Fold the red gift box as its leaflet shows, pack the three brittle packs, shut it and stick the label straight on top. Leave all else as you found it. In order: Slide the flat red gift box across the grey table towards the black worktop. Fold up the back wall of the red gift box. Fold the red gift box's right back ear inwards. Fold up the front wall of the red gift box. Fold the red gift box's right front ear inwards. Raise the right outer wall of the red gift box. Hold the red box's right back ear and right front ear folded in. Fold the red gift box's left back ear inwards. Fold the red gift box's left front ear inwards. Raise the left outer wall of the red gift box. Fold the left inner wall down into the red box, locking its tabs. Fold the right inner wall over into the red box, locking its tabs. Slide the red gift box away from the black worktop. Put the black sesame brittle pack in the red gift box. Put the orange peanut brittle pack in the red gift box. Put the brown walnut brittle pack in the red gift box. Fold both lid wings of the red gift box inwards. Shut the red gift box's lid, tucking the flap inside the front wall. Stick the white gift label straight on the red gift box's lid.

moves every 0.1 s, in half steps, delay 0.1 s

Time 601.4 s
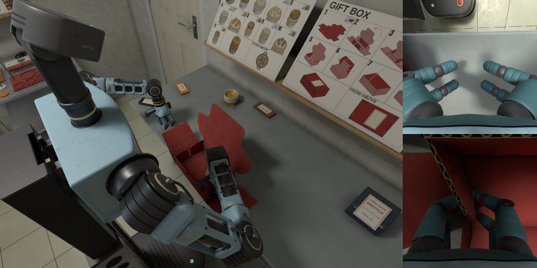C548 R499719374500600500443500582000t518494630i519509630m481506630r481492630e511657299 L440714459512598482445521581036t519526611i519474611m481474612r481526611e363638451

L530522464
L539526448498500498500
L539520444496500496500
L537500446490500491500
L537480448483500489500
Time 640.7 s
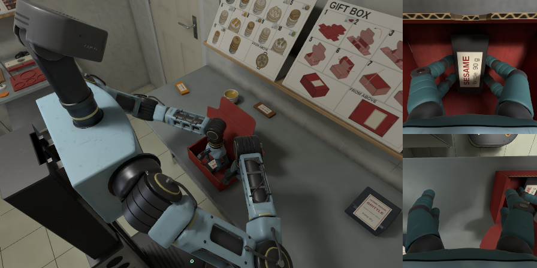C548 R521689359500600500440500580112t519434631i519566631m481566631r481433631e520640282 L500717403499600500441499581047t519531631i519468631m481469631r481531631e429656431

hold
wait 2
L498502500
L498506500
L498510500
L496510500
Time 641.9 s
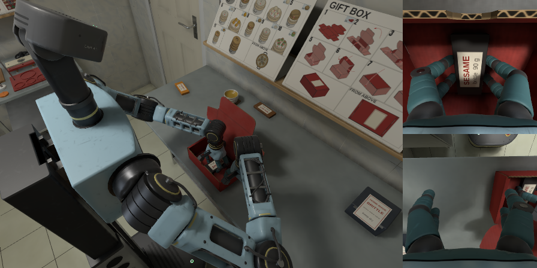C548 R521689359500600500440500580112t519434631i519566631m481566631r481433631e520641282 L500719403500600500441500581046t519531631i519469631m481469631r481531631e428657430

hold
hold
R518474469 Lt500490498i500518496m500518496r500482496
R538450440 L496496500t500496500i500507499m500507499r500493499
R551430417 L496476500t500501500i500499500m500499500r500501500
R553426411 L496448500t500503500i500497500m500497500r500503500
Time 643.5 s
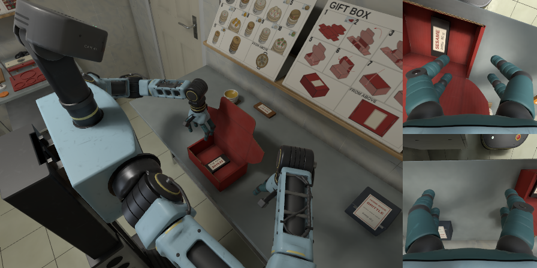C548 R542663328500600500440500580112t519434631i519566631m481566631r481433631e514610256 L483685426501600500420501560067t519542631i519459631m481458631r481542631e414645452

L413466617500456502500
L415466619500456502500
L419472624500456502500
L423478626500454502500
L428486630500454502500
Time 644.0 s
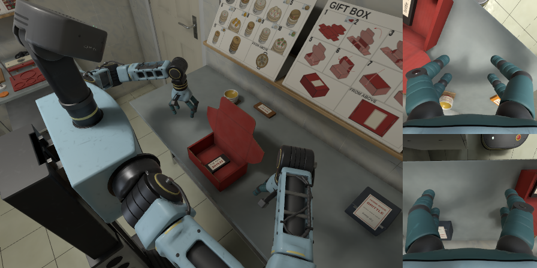C548 R542663328500600500440500580112t519434631i519566631m481566631r481433631e514610256 L465678451501600500405501531067t519542631i519459631m481458631r481542631e391635461

L432490632500456502500
L436494633500458502500
L440496633502456500500
L440498635502456500500
L440500635502456500500
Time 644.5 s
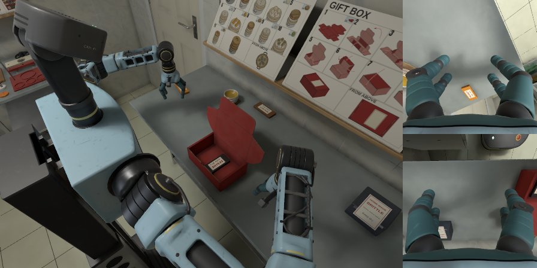C548 R542663328500600500440500580112t519434631i519566631m481566631r481433631e514610256 L451676481500600499400500497067t519542631i519459631m481458631r481542631e377627462

L440500635502456502500
L440500635502458502500
L442500633502456500500
L445500625502460500500
L461500586504472500500
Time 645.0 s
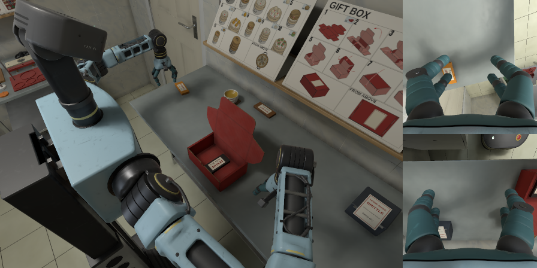C548 R542663328500600500440500580112t519434631i519566631m481566631r481433631e514610256 L439677510501600498406500465067t519542631i519459631m481458631r481542631e378625463

L477500543504486502500
hold
L498498498
hold
hold
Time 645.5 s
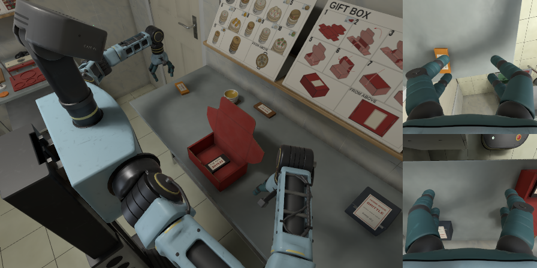C548 R542663328500600500440500580112t519434631i519566631m481566631r481433631e514610256 L435677519500600500410500457067t519542631i519459631m481458631r481542631e381625464

hold
R500500500
hold
hold
hold
B501500500
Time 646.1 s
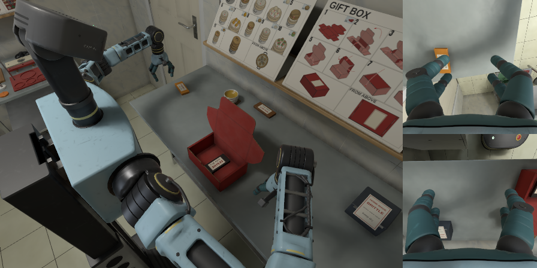C548 R542664328500600500440500580112t519434631i519566631m481566631r481433631e514610256 L435677519500600500410500457067t519542631i519459631m481458631r481542631e381625464

B507503500
B519509500
B532514500
B542519501
B547521501
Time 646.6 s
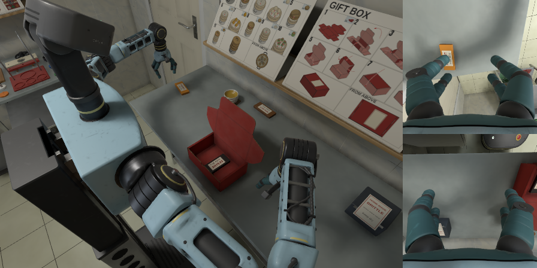C548 R546663336501600501440500580112t519434631i519566631m481566631r481433631e518611263 L439676526500600500410500457067t519542631i519459631m481458631r481542631e385625470

B549522500
B545520500
B538517500
B526512501
B513506500
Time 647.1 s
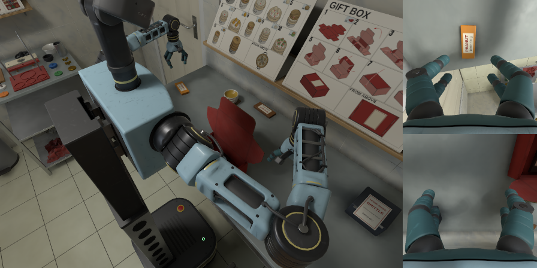C548 R559664360500600500440500580112t519434631i519566631m481566631r481433631e530610286 L452677550500600500410499457067t519542631i519459631m481458631r481542631e397625493

hold
hold
hold
hold
hold
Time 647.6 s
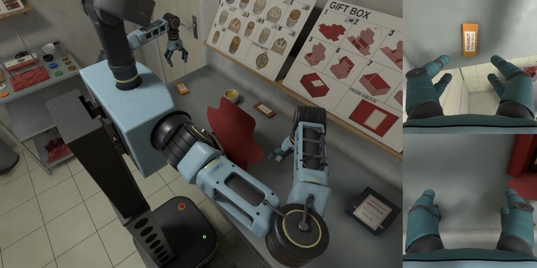C548 R559663360500600500440500580112t519434631i519566631m481566631r481433631e532610289 L452676550500600500410500457067t519542631i519459631m481458631r481542631e399625496

hold
hold
hold
hold
hold
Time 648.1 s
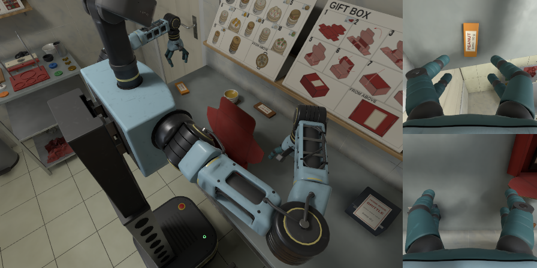C548 R559663360500600500440500580112t519434631i519566631m481566631r481433631e532610289 L452677551500600500410500457067t519542631i519459631m481458631r481542631e399625496

hold
R498502498 L498502498
R498512498e502516502 L498512498e502514500
R498530498e502534502 L498528498e502532500
R498548498e502552502 L498548498e504550500
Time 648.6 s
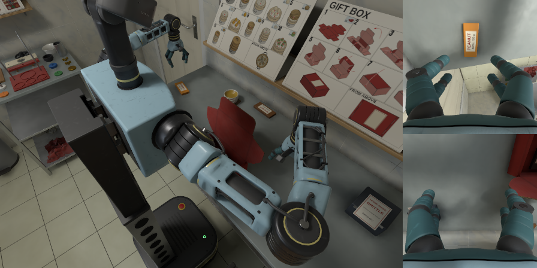C548 R559665361500600500440500580112t519434631i519566631m481566631r481433631e532611289 L452678551500600500410500457067t519542631i519459631m481458631r481542631e399625496

R498560498e502558502 L500560498e504556500
R498562498e500558502 L500562498e502558500
R498560498e502558502 L498558498e502556500
R498550498e502556502 L498548498e502554500
R498534498e502548502 L498532498e502544500
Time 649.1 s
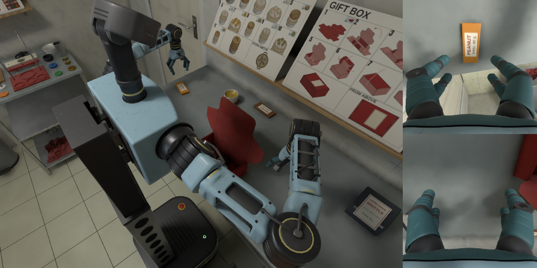C548 R559678361500600500440500580112t519434631i519566631m481566631r481433631e532622289 L452691551500600500410500457067t519542631i519459631m481458631r481542631e399637496

hold
hold
hold
hold
hold
L498532494t500501500i500499500m500499500r500501500
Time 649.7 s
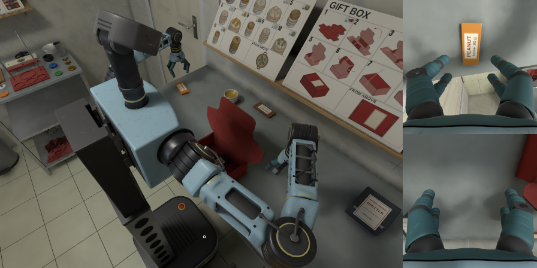C548 R559681361500600500440500580112t519434631i519566631m481566631r481433631e532628289 L452694551500600500410500457067t519542631i519459631m481458631r481542631e399642496

L501564488
L501590482
L501592482i500499500
L499582486
L499568490
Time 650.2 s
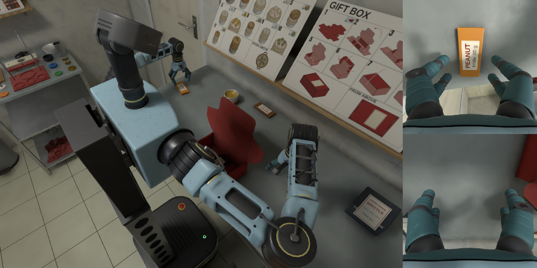C548 R559681361500600500440500580112t519434631i519566631m481566631r481433631e532628289 L453709548499600500410499457069t519543631i519458631m481457631r481542631e399646495

L500558494502502498500
L500550496
L498534498
hold
L498502498500500500500
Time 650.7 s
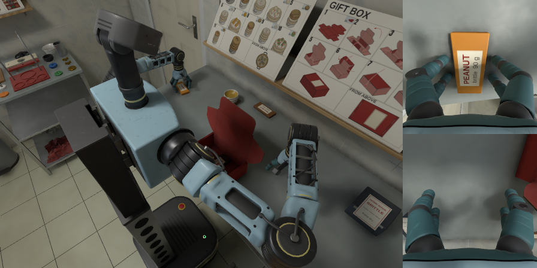C548 R559681361500600500440500580112t519434631i519566631m481566631r481433631e532628289 L453720548500600500410500457069t519543631i519458631m481457631r481543631e400651493

hold
L498500500
hold
hold
Lt500495500i500505500m500505500r500495500
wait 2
Lt500495500i500505500m500505500r500495500
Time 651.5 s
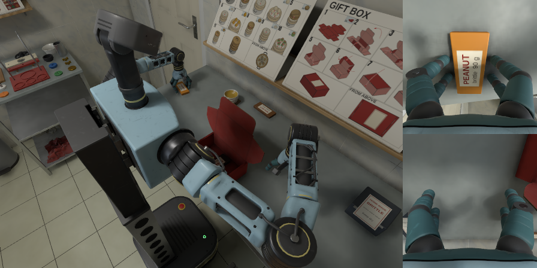C548 R559681360500600500440500580112t519434631i519566631m481566631r481433631e532628289 L453720548500600500410500457064t519540631i519460631m481460631r481540631e401651493

Lt500495500i500505500m500505500r500495500
Lt500495500i500505500m500505500r500495500
Lt500495500i500505500m500505500r500495500
Lt500495500i500505500m500505500r500495500
Lt500495500i500505500m500505500r500495500
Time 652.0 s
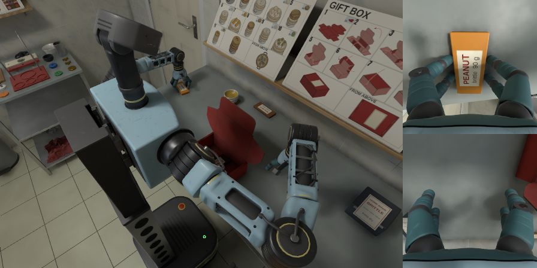C548 R559681360500600500440500580112t519434631i519566631m481566631r481433631e532628289 L453720548500600500410500457052t519534631i519465631m481465631r481534631e401651493

Lt500500499i500501500m500501500r500495500
Lt500497499i500506499m500506499r500495499
Lt500491498i500514497m500514497r500487497
Lt500486497i500521495m500521495r500480495
Lt500486497i500521495m500521495r500479495
L498498498r500480495
L498486498
L498468498
L492442494
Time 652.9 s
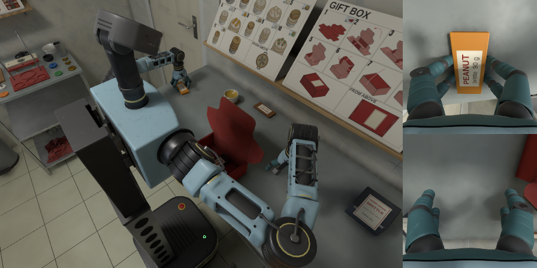C548 R559681361500600500440500580112t519434631i519566631m481566631r481433631e532628289 L453720548500600500410500457047t519530630i519468631m481468631r481531631e400651493

L485422485
L477408483
L475410481
L483436487
L490468491
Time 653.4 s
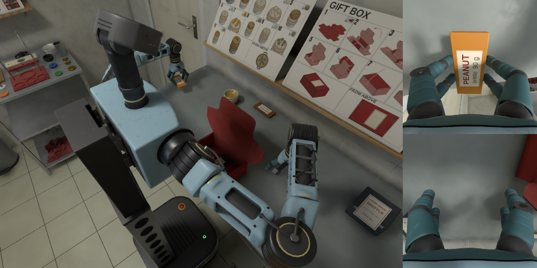C548 R559681361500600500440500580112t519434631i519566631m481566631r481433631e532628289 L450704546500600501410501457047t519530630i519468631m481468631r481531631e393644494

hold
hold
hold
hold
B500499500
